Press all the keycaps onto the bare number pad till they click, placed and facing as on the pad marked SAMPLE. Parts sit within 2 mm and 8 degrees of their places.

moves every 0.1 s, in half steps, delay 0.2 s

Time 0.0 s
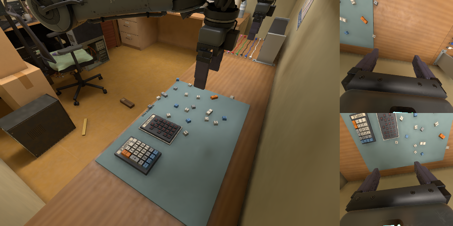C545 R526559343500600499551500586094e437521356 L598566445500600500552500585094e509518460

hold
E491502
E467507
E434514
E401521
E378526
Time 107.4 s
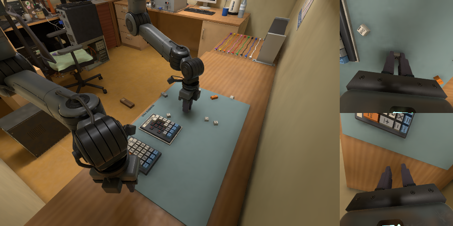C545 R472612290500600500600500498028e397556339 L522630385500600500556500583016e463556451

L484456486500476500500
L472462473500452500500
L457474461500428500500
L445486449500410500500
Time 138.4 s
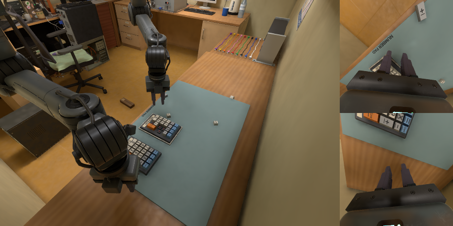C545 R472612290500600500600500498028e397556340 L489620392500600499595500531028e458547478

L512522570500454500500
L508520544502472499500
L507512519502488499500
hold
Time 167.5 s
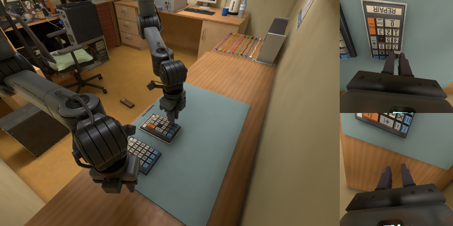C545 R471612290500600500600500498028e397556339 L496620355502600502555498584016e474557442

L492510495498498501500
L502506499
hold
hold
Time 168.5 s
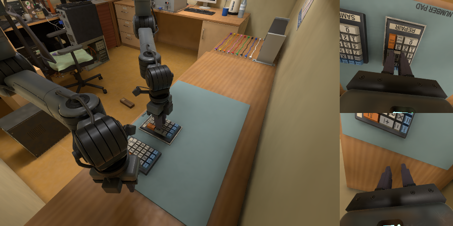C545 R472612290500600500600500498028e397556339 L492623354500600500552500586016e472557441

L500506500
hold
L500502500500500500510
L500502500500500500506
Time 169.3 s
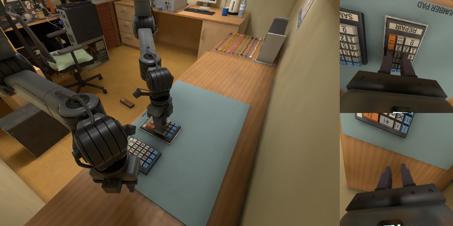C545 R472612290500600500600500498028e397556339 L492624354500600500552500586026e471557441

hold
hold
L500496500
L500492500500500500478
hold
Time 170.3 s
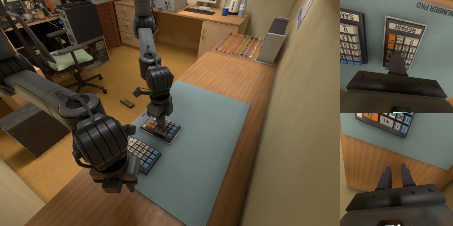C545 R472612290500600500600500498028e397556339 L492623354500600500552500586000e471557441

L500510500
L500514500
L500520500
L498524501
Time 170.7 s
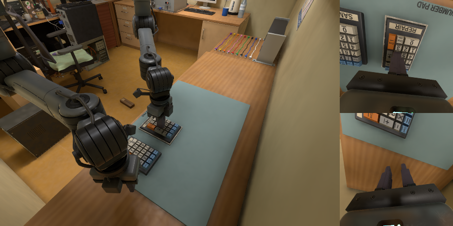C545 R472612290500600500600500498028e397556339 L492624354500600500552500586000e471557441

L499524503
hold
hold
hold
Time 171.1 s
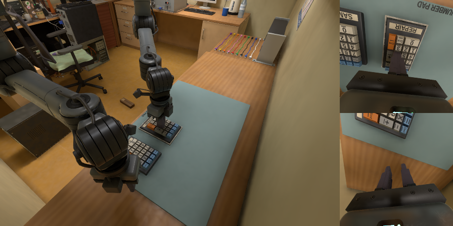C545 R472612290500600500600500498028e397556340 L492624354500600500552500586000e471557441

L501510502
L502494503
L509484511
L521476522500500500540
L542464542500500500540
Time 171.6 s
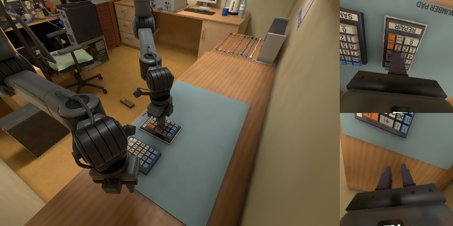C545 R471612289500600500600500498028e397556339 L493622354500600500552500586000e471557442

L561454561500500500540
L577460579500500500540
L585472589500500500540
L589486591502500499540
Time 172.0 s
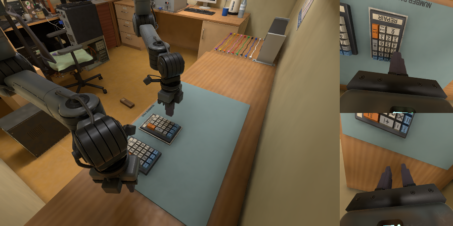C545 R472612290500600500600500498028e397556339 L508613370500600499552501585011e469556450

L592496592502500499540
L592500592500500500537
L588502589
L581502582
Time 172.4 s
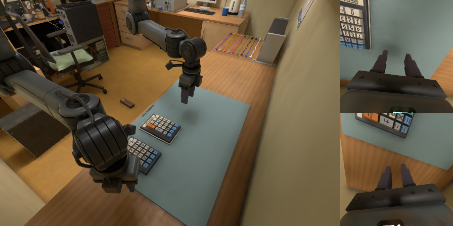C545 R472612290500600500600500498028e397556339 L528612391500600499552501585069e461556452

L571500569
L551500548
L531502528
L513500510
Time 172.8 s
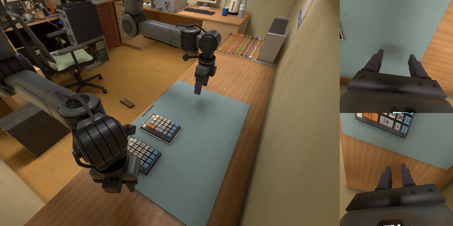C545 R472612290500600500600500498028e397556339 L541612404500600499552501585070e460556447

L504500502
hold
hold
hold
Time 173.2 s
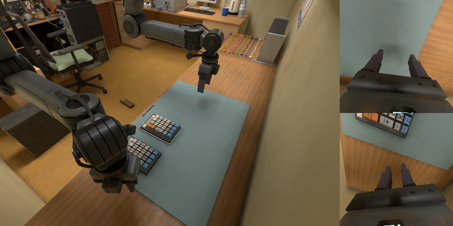C545 R472612290500600500600500498028e397556339 L542612405500600500552500585070e461556446

hold
hold
hold
hold
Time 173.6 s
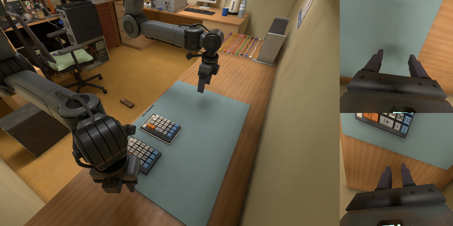C545 R472612290500600500600500498028e397556339 L542612405500600500552500586070e461556446

hold
hold
hold
hold
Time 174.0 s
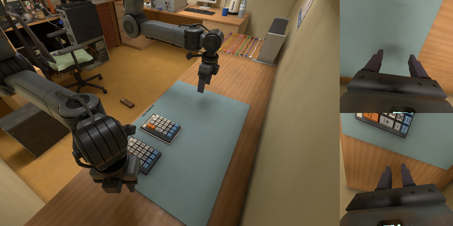C545 R472612290500600500600500498028e397556339 L542612405500600500552500586070e461556446

done
